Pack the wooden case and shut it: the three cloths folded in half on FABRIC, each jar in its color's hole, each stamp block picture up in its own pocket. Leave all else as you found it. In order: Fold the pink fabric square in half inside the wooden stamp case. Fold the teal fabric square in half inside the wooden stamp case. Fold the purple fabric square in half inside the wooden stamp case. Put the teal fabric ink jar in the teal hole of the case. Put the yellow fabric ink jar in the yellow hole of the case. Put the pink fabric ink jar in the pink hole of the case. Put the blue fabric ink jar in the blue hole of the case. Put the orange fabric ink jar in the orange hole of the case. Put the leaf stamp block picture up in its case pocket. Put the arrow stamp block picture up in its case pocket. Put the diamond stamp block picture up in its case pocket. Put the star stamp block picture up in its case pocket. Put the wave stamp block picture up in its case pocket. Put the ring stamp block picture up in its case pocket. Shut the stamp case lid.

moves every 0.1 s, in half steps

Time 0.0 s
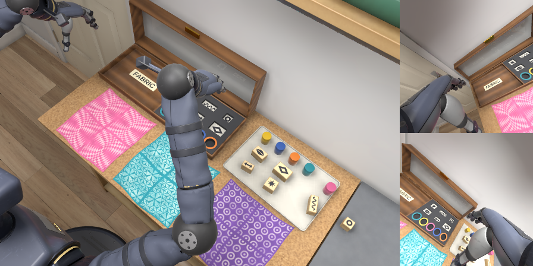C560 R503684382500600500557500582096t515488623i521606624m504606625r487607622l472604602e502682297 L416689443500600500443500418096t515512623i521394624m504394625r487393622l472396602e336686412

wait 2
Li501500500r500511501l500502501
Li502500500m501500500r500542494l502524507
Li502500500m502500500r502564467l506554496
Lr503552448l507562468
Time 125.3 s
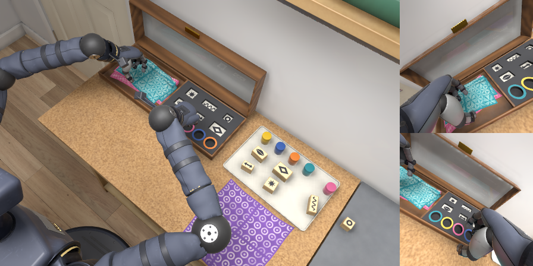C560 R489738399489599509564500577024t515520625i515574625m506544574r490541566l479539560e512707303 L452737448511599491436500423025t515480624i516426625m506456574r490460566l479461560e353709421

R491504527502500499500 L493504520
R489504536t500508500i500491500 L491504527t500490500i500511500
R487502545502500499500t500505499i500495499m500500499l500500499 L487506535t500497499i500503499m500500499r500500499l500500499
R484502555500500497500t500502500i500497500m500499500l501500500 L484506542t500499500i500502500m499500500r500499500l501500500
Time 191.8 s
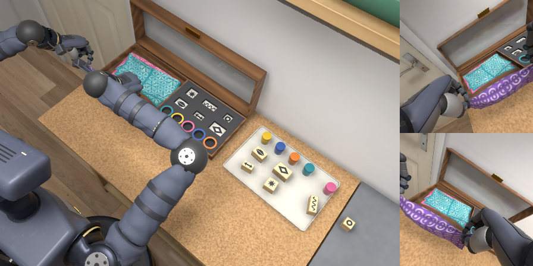C560 R446730420490599509564500577000t516540623i517555624m507545563r490543556l478542551e499695346 L408729451511599491436500423000t516454622i516440624m507455562r490457556l478458551e314714424

hold
hold
hold
hold
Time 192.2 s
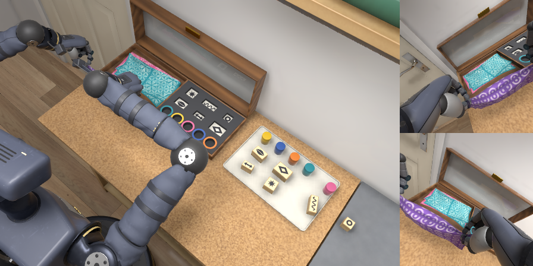C560 R446730420489599509564500577000t516540623i517555624m507545563r490543556l478542551e499695346 L408730452511599491436500423000t516454622i516440624m507455562r490457556l478458551e314714424

hold
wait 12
R504502505 L504502505
R507506510 L507506510
R513510513 L513510513
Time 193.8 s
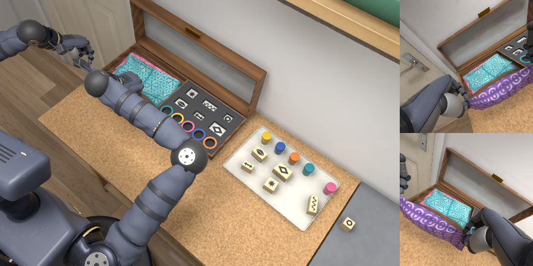C560 R447730420490599509564500577000t516540623i517555624m507545563r490543556l478542551e499695347 L409730452511599491436500423000t516454622i516440624m507455562r490457556l478458551e315714424

R515514516 L515514516
R519516521 L520516520
R521518524 L521518524
R525518526 L523518527
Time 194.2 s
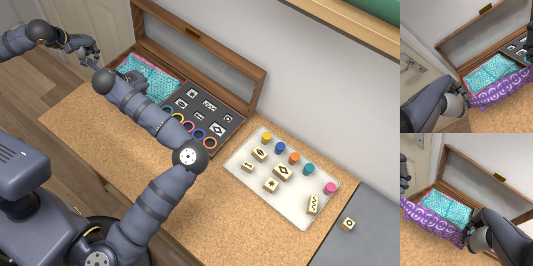C560 R451734425490599509564500577000t516540623i517555624m507545563r490543556l478542551e500698347 L413733457510599491436500423000t516454622i516440624m507455562r490457556l478458551e318714426

R525516529 L525518529
R526516531 L527516529
R527516532 L527516532
R527514532 L527514532
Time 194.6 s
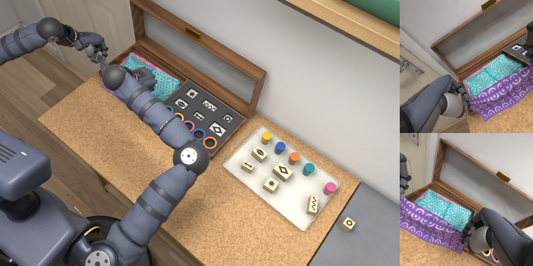C560 R456737431489599509564500577000t516540623i517555624m507545563r490543556l478542551e500701348 L418737462510599491436500423000t516454622i516440624m507455562r490457556l478458551e324715429

R526514531500502500500 L526514531500498500500e524496509
R526514531499502498500 L526514531
R526514531 L526514531
R526514531 L526516531
